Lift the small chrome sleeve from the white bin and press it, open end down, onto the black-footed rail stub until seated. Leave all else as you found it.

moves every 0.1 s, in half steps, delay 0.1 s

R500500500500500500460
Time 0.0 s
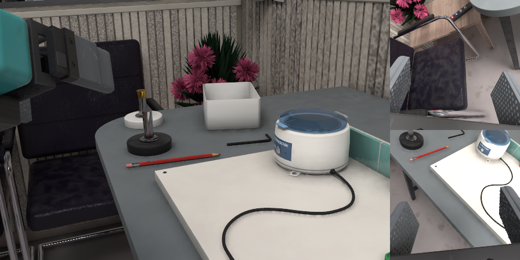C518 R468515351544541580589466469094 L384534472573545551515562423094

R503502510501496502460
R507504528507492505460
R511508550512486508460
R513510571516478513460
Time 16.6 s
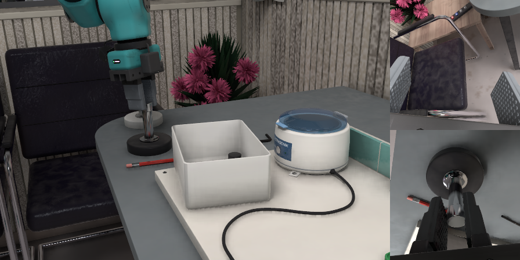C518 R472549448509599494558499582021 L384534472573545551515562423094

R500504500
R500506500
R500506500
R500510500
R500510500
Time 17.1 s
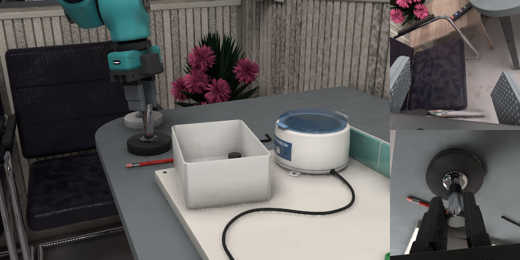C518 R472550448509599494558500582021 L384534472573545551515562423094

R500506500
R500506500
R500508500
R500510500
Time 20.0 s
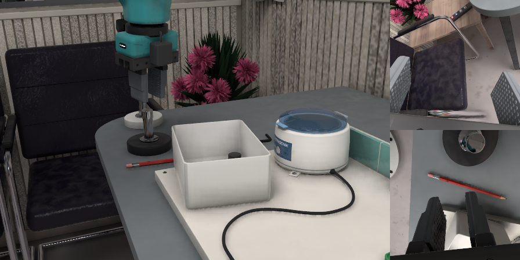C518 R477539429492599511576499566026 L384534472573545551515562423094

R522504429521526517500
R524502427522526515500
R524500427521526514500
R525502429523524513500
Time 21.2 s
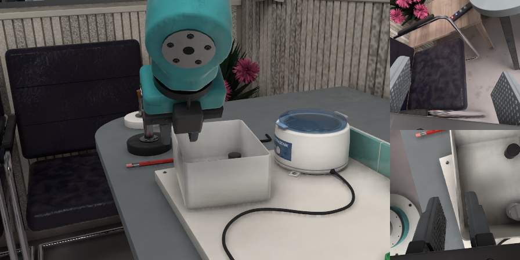C518 R492540387488578562598500519026 L384534472573545551515562423094

R504500492
hold
hold
R500502500
R498510504
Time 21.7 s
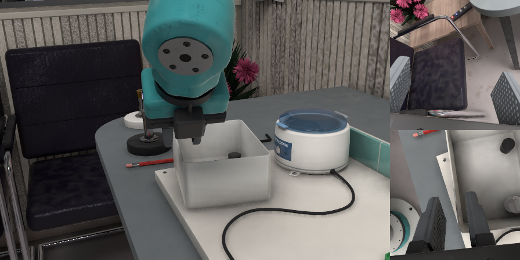C518 R493540385489577563599500516026 L384534472573545551515562423094

R497520510
R497532515
R495542517
R495542517
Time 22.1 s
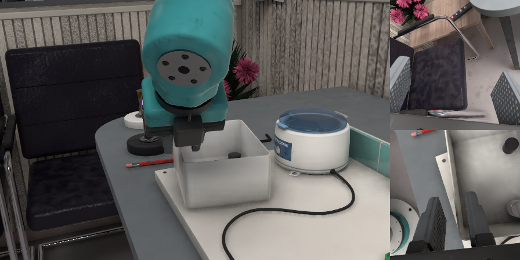C518 R492544387489577563599500517026 L384534472573545551515562423094

R496534514
R497524510
R501518507
R501508504
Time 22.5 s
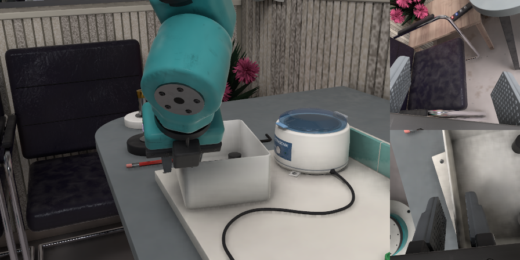C518 R492552390489577563599500517026 L384534472573545551515562423094

hold
hold
R500500500500498500474
hold
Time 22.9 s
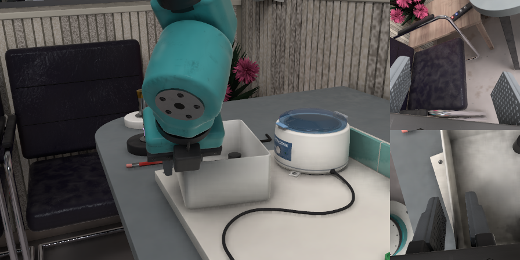C518 R492553391489577563599500517026 L384534472573545551515562423094

hold
hold
hold
hold
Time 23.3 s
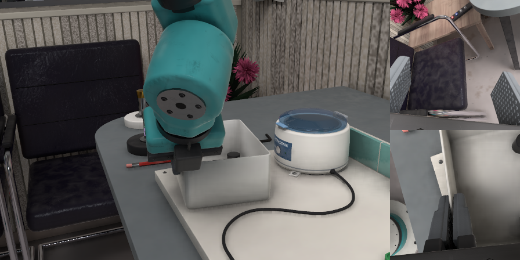C518 R492553391489577563598500517003 L384534472573545551515562423094

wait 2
R499494498
R496484498500502500500
R495474497
R496468495
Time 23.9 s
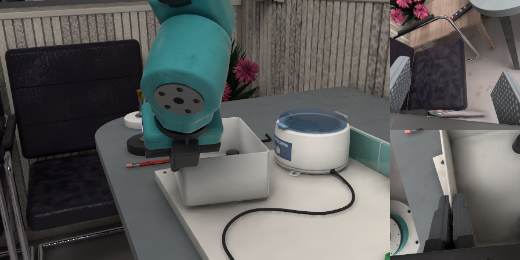C518 R491551391489577563599501517003 L384534472573545551515562423094

R498472497
R499480498
R499490498
hold
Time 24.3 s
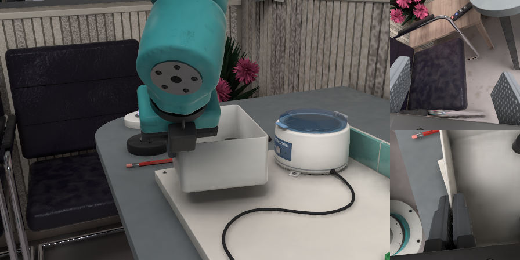C518 R490546390489577563599500517003 L384534472573545551515562423094

hold
R500500500500500497500
hold
hold
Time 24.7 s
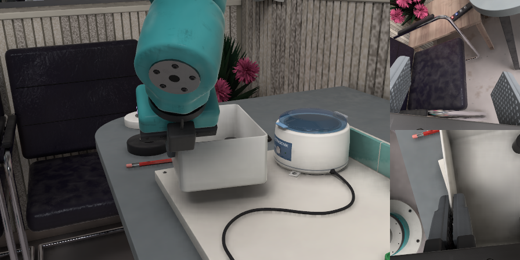C518 R490546390490577563599500517003 L384534472573545551515562423094

R502494512
R500488526
R498492542
R496498557500502500500
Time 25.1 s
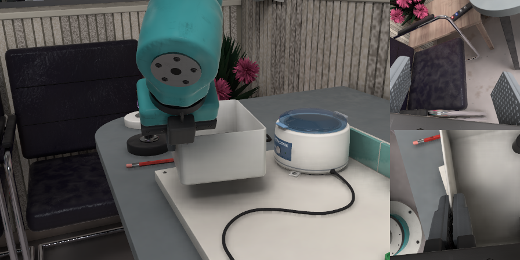C518 R490545394490577563599500517003 L384534472573545551515562423094

R496502575500504500500
R496504585502504499500
R495506591
R495504591502502499500
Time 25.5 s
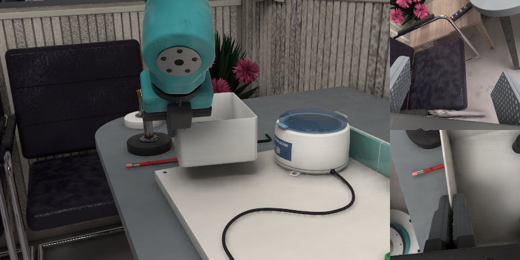C518 R489546411491577563599500515003 L384534472573545551515562423094

R495506591502504499500
R498506591
R505504590502504499500
R514500591502506499500
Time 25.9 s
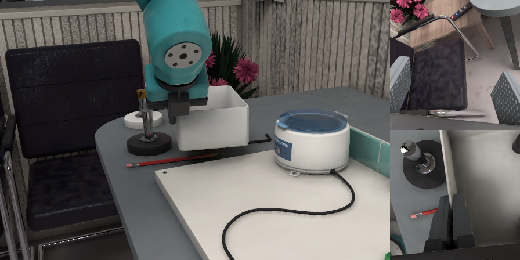C518 R489547431492577564599500513003 L384534472573545551515562423094

R520500589502506499500
R523500587502506499500
R524498588502506499500
R526498587502506499500
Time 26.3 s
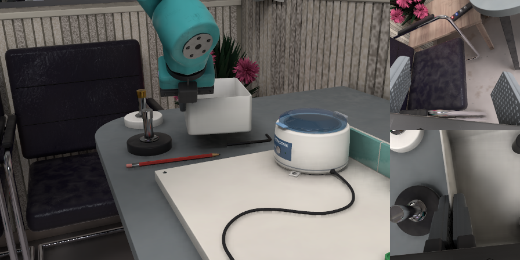C518 R493547451494577564600500509003 L384534472573545551515562423094

R526498587502506499500
R524500588502506499500
R524500585
R523500581502504499500
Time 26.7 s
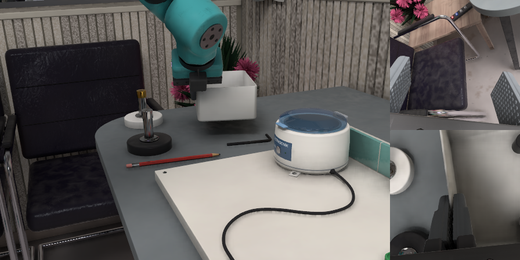C518 R498547470497577564600501505003 L384534472573545551515562423094

R519512566502506499500
R514532547
R510540525
R505540509
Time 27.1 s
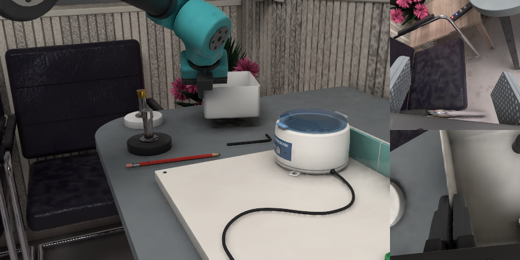C518 R502553483498577564600500502003 L384534472573545551515562423094

R501530502
R502520499500500500515
R502510499
hold
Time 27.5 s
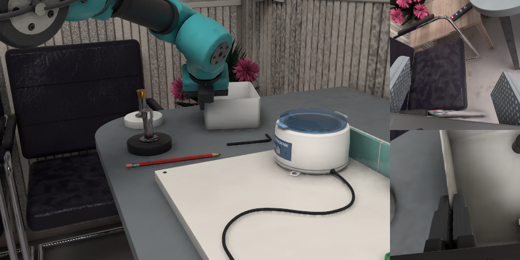C518 R502558483498577564600500502011 L384534472573545551515562423094

hold
hold
hold
R500480500500500500508
R500458500500500500540
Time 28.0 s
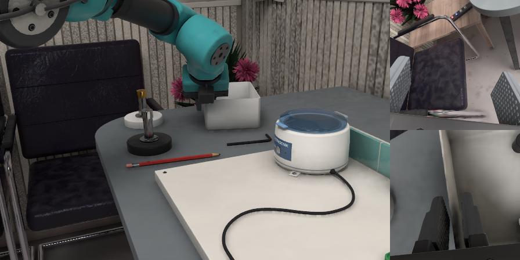C518 R502558483498577564600500502022 L384534472573545551515562423094

R496434495500500500540
R491422489500500500536
R480420472
R471434457
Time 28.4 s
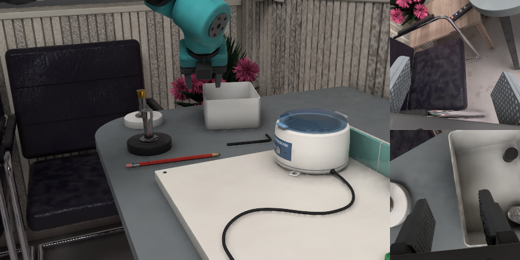C518 R501543481499576565600500502057 L384534472573545551515562423094

R472444456
R476458463
R482470474
R488480482
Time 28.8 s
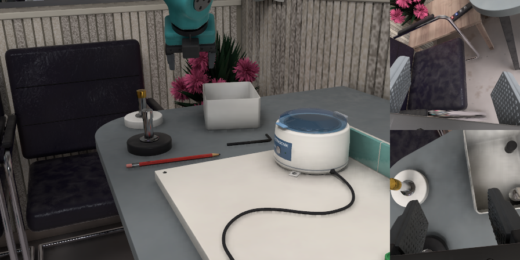C518 R495531473499576565600500502070 L384534472573545551515562423094

R493488491
hold
hold
hold
